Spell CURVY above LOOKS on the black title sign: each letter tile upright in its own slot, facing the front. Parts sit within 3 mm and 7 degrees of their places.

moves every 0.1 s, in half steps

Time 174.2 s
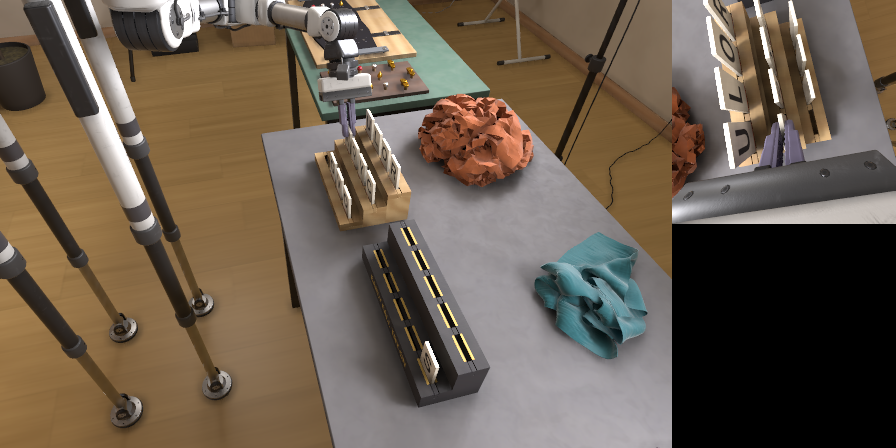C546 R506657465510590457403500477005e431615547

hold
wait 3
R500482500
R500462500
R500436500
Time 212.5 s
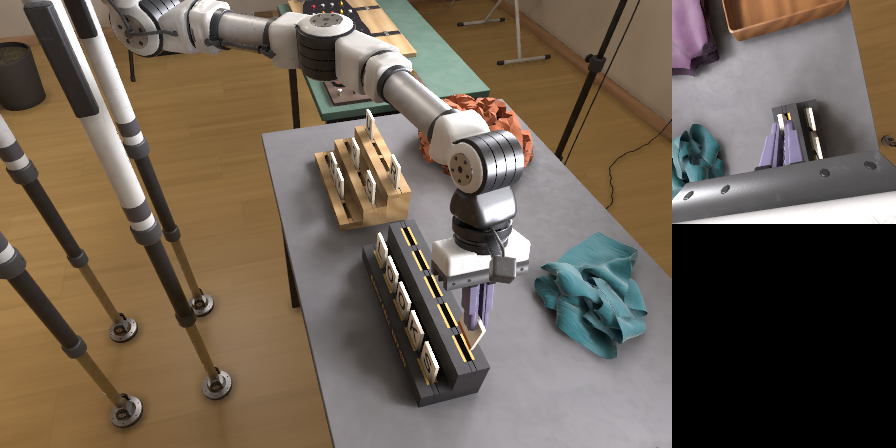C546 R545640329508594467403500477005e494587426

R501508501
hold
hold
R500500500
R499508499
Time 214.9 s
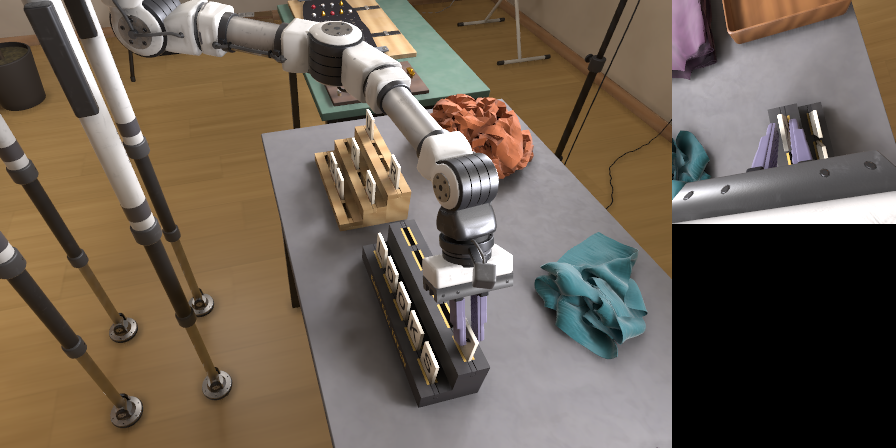C546 R545650329511589455403500477017e498594436

R500484500
R500466503
R494446517
R484436536500500500505
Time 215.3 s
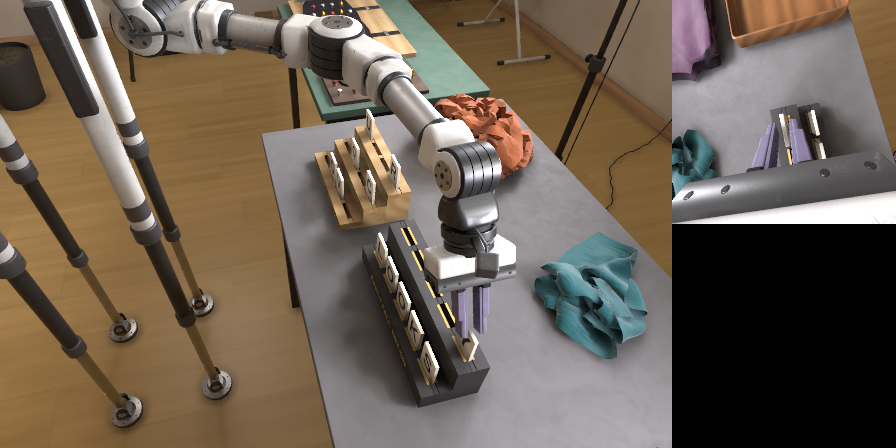C546 R544644330511589455403500477017e499591438

R473448565501500501500
R463468589
R456490603e512496622
R455502607
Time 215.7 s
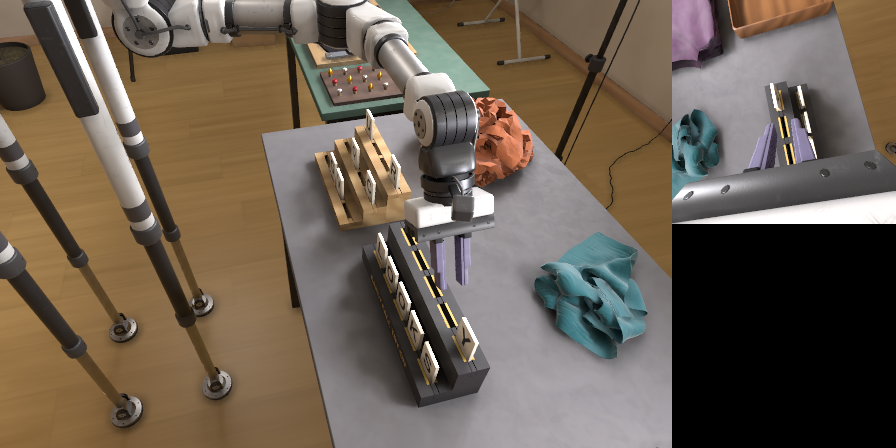C546 R538636346511589456403501477022e502586457

R455510607
R455512607
R455512607
R456510606
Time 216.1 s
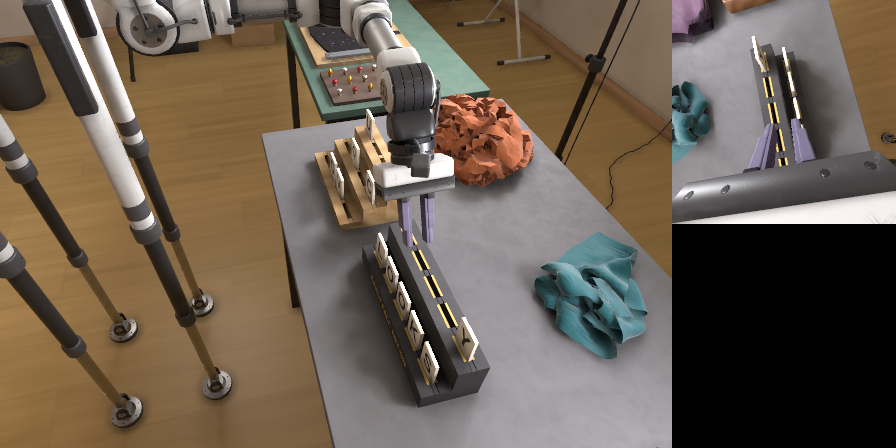C546 R530637365511589456403501477022e500587481

R456510606
R455510604
R453510606
R455510607
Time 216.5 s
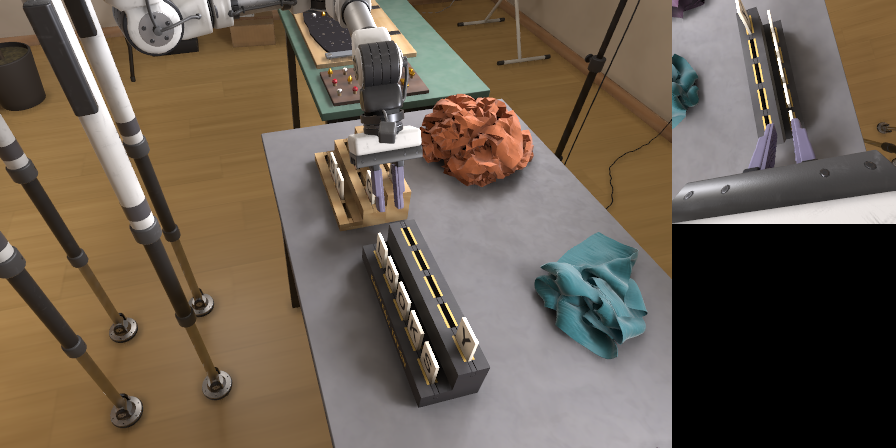C546 R520639389511589456403501477022e493587502

R455510607
R456510606503500503500
R455512604
R456516606e417516590
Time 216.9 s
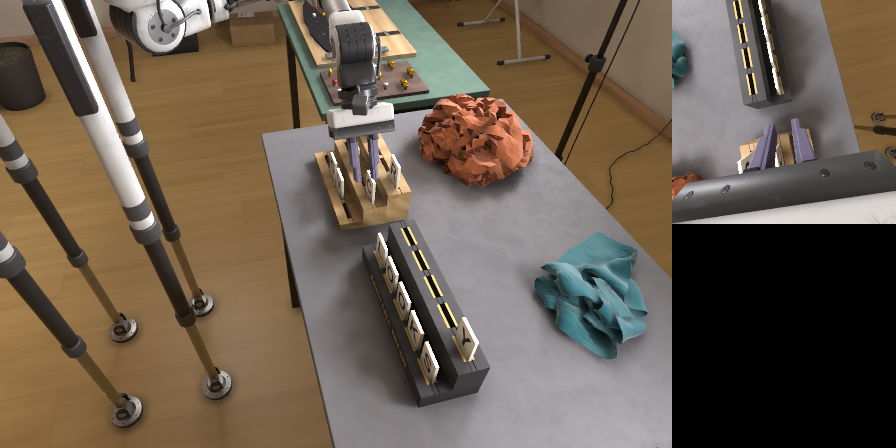C546 R511641410511589457403501477022e479588522

R456524603
R459532597
R466540581
R472548561
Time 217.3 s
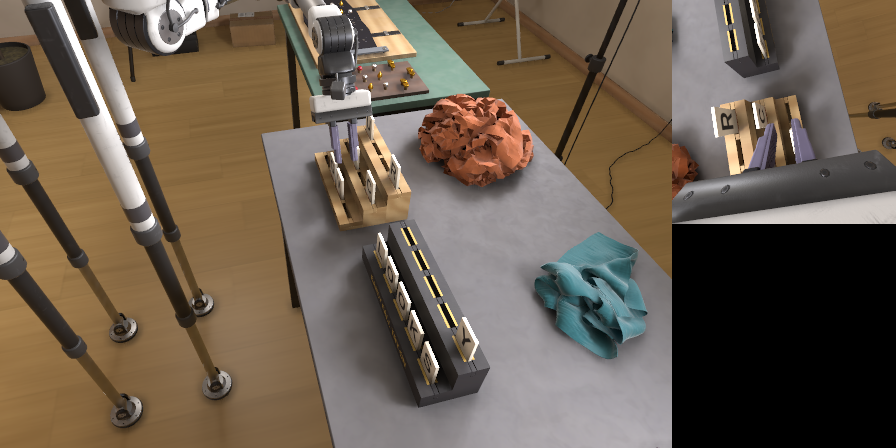C546 R504646428511589457403501477022e461593538

R486546535
R494538514
R500522503
hold
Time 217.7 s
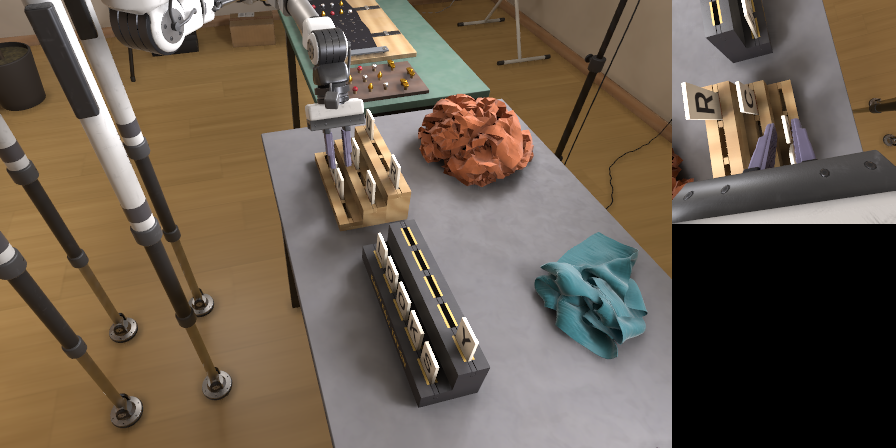C546 R501654434511590457403500477022e456597540

hold
hold
R501512499
R501526499
R499538499
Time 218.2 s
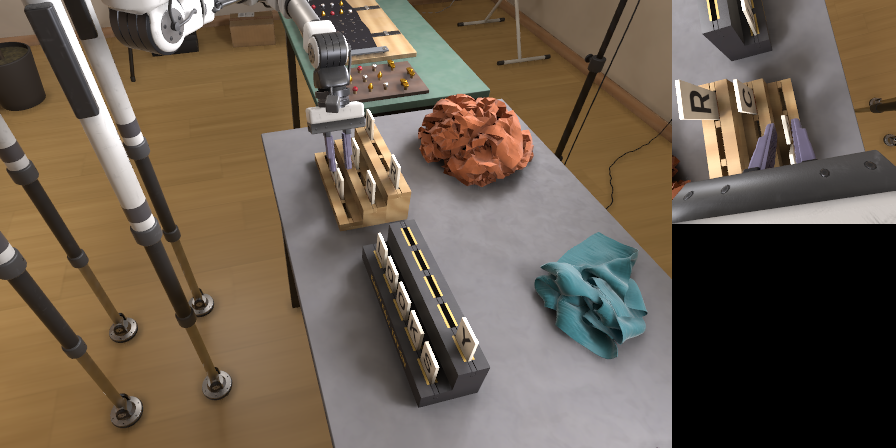C546 R501656434510590457403500477022e456598540

R499540499
R500534500
R500524500500502500500
R500512500
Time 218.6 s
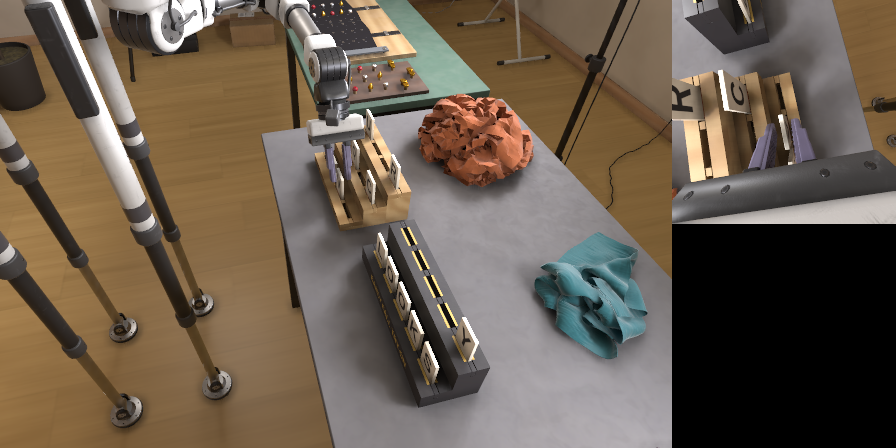C546 R501664434510590457403500477022e456601540

hold
hold
R500500500500500500478
hold
hold
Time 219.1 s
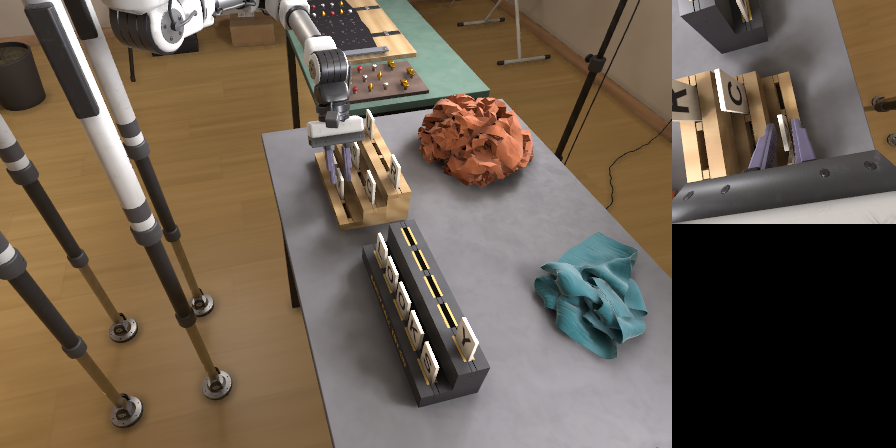C546 R501664434510590457403500478018e456601540

hold
hold
hold
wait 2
R500484500
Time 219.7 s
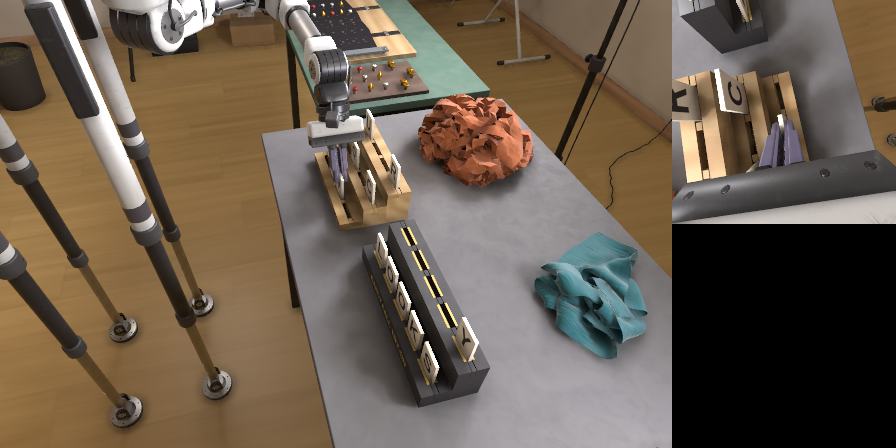C546 R501664434510590457403500478005e456601540

R501466499
R505440493
R509422481
R520420454501500501500
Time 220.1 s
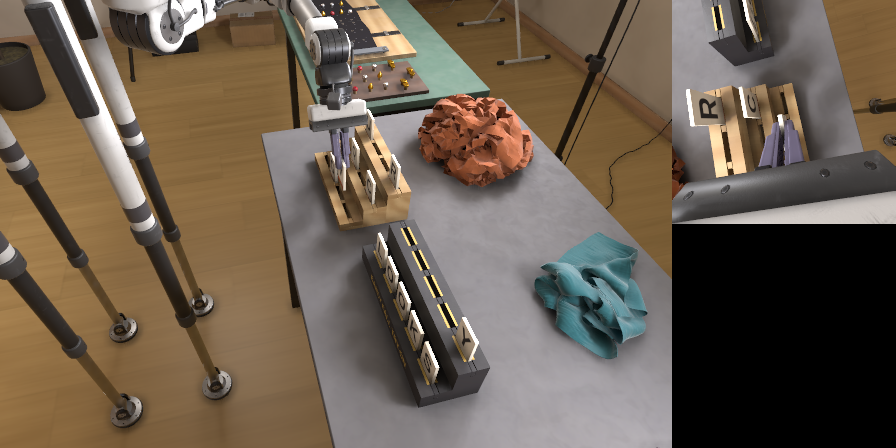C546 R502651431510590457403500478005e458596539

R531432430503500500500
R540450411503500500500
R545464404503500500500
R546474400503500500500
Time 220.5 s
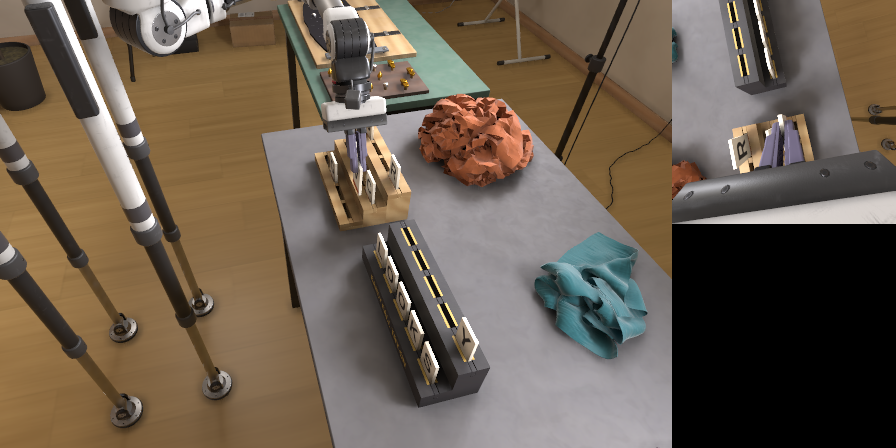C546 R510642413509591459403500478005e476589526

R546482400504500499500
R545486398504500499500
R545488398503498500500
R545488398503498500500
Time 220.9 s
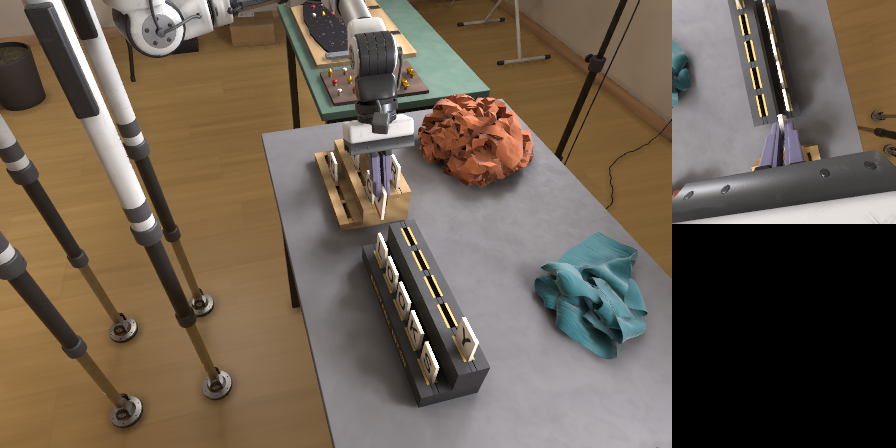C546 R519639393509592462403500477005e491585505

R546490400503500500500
R548490399504500499500
R548490399504500499500
R546490397504500499500
